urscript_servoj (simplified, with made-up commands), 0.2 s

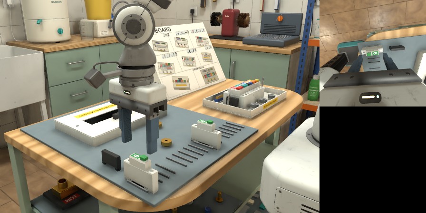R joints -43 22 122 0 35 -45, 375 296 109, 0 0 -100, 100 -4 0, 62. Torso joints 506. Base. Camera -10 674 373, 62 -71 -34, -76 -65 -1
servoj([-0.7546, 0.3915, 2.1337, -0.0025, 0.6187, -0.7786])
rq_move(111)
set_torso([0.506])
set_base([0.000, 0.000, 0.0000])

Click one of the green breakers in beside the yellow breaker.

servoj([-0.7517, 0.4103, 2.1470, -0.0026, 0.5870, -0.7987])
set_base([0.000, 0.000, 0.0004])
